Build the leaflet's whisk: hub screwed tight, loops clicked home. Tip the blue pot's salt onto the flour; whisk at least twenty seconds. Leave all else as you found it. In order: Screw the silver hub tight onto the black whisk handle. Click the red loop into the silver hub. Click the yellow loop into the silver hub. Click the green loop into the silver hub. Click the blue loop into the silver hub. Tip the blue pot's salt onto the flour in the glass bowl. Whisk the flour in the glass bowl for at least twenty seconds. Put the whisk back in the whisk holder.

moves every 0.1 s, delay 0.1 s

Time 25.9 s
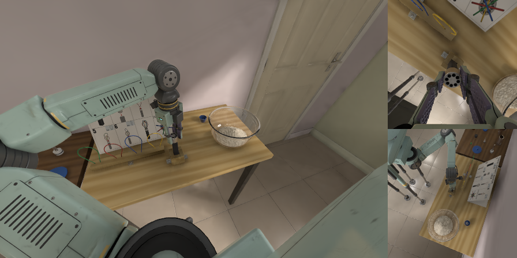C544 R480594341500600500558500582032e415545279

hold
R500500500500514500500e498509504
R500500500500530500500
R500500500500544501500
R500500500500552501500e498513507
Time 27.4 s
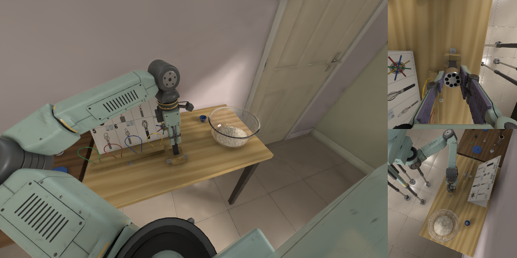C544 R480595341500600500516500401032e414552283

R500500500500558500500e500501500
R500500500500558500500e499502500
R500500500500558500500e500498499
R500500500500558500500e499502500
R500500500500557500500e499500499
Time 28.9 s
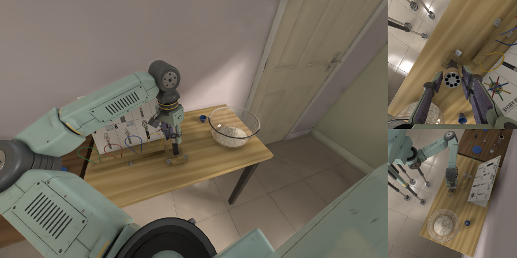C544 R480595341500600500419500558041e414557285

R500500500500486500500
R500500500500470500500
R499500500500455500500e502479489
R500500500500447500500
R500500500500443500500
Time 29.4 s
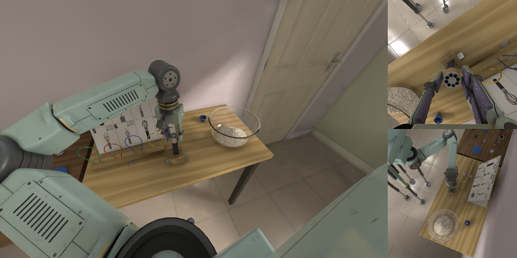C544 R480595341500600500400500502041e415549281

R500500500500441499500
R500500499500441499500e502489494
R500499500500442500500e499500500
R500500500500441500500e499502501
R500500500500442500500e499503501
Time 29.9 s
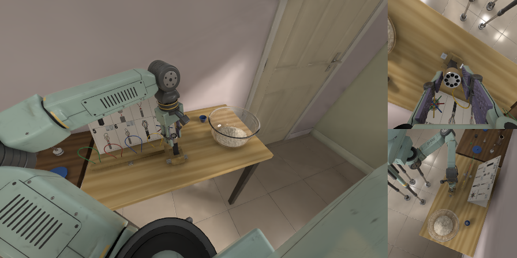C544 R480595341500600500451500413041e416544279

R500500500500442500500e500501500
R500500500500441500500e501498499
R500500500500441500500e500501500
R500500500500442500500e501498499
R500500500500442500500e500500500
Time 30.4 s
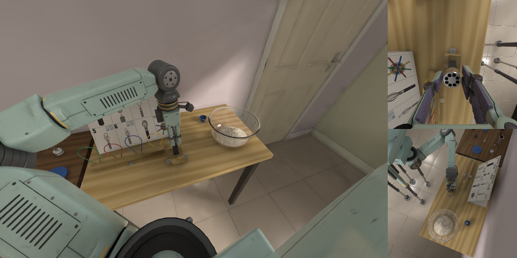C544 R480595341500600500553500415041e416544279

R500500500500440500500e499503502
R500500500500440500500e500501501
R500500500500442500500e500501501
R500500500500442500500e501498499
R500500500500441500500e500500500
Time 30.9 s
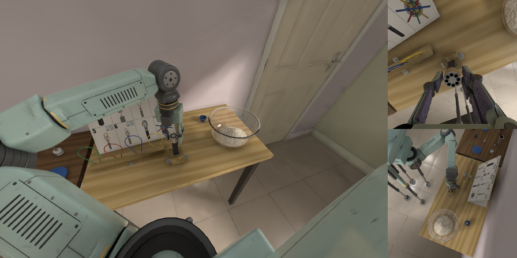C544 R480595341500600500600500507041e416544279

R499500500500442500500e500500500
R500500500500442500500e500499500
R500500500500451500500e502495498
R500500500500462500460e500503502
R500500500500478500500
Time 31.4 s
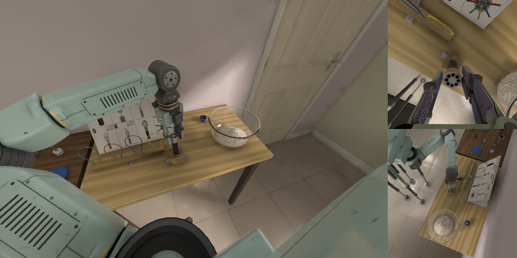C544 R480595341500600500553500585040e416544279

R500500500500493500500
R500500500
hold
hold
hold
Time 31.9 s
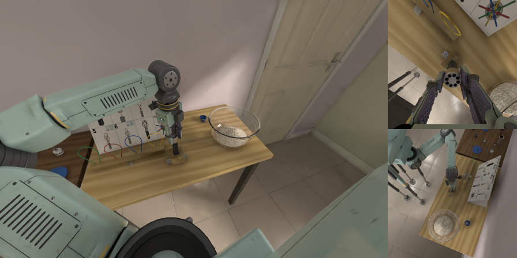C544 R480595341500600500548500588032e416544279

hold
R500500500500515500500e498510505
R500500500500531500500
R500500500500546500500
R500500500500554500500
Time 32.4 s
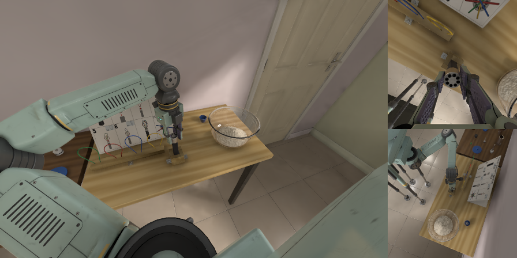C544 R480595341500600500578500563032e414550281

R500500500500560500500e499510505
R500500500500561500500e500498499
R500500499500560500500e500499499
R500500499500561500500e500499499
R500500500500560500500e500502501
